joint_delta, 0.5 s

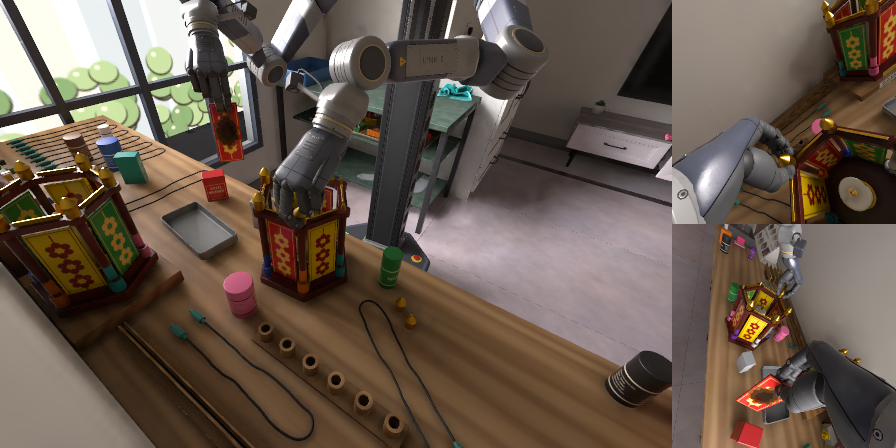R joints 42 46 -34 90 55 -97 -34, 528 -246 1052, 0 0 -100, 70 71 0, 0, tips 15 39 123, 23 50 125, 6 51 125, -10 43 56, -22 42 51. L joints 11 71 -71 49 47 -58 29, 703 66 992, 0 0 -100, -98 17 0, 10, tips 14 -33 124, 23 -58 125, 6 -57 126, -10 -43 55, -22 -42 51. Torso joints 666. Base. Camera 1035 294 1307, -69 -34 -64, -47 88 4

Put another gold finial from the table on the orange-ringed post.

R500501500499500500500500t508549464i490467477m497472478r500500500l501499501 L500498500498499503500504t500502500i500498500m500498500r500500500l501501500 B500500500
